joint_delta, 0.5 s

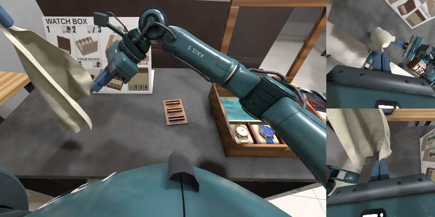R joints 75 -2 -64 79 -76 71 -42, 378 213 195, -35 73 -59, 90 43 0, 2. L joints -9 126 51 109 -46 103 74, 318 276 367, 11 0 -99, 48 -88 5, 2. Torso joints 257. Base. Head 6 49. Camera 107 8 432, 66 7 -75, 10 -100 0

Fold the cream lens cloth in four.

R523533493553484504566498 L474466526506486505321499 E500500
